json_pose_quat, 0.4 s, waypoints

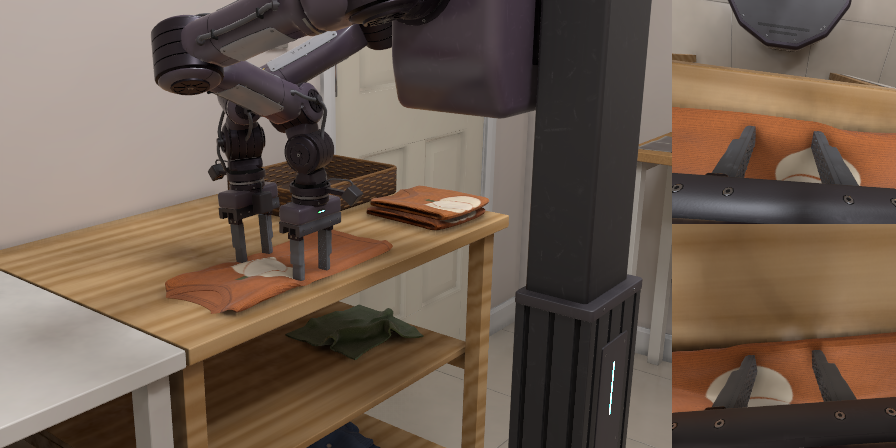R 513 31 842, -9 -1 -100, 4 -100 0, 56. L 372 27 841, 0 0 -100, -4 100 0, 57. Base. Camera -588 1053 1341, 63 -72 -29, -75 -66 -1
{"right": {"position": [0.513, 0.031, 0.842], "rotation": [0.002, 0.999, 0.020, -0.046], "gripper": 0.056}, "left": {"position": [0.372, 0.027, 0.841], "rotation": [0.000, -0.019, 1.000, -0.001], "gripper": 0.057}, "base": [0.000, 0.000, 0.000]}

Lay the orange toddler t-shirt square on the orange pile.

{"right": {"position": [0.512, 0.031, 0.836]}, "left": {"position": [0.372, 0.027, 0.836]}}
